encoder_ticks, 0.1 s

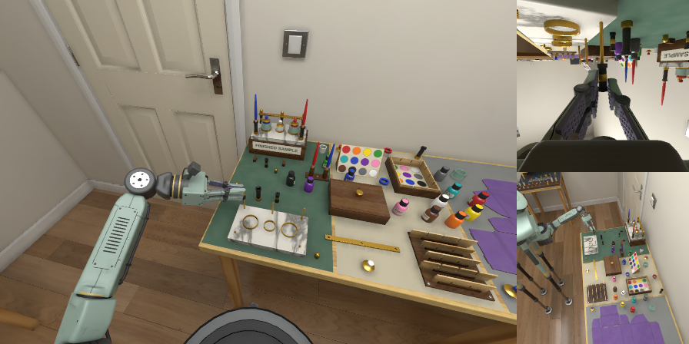R joints -83 59 75 109 49 79 64, 642 5 104, 5 -96 -27, 100 4 2, 13. Torso joints 572. Base. Camera 239 -9 547, 73 -8 -68, -11 -99 0
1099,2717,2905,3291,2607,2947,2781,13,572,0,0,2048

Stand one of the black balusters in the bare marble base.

1091,2700,2923,3285,2623,2950,2799,0,572,0,0,2048
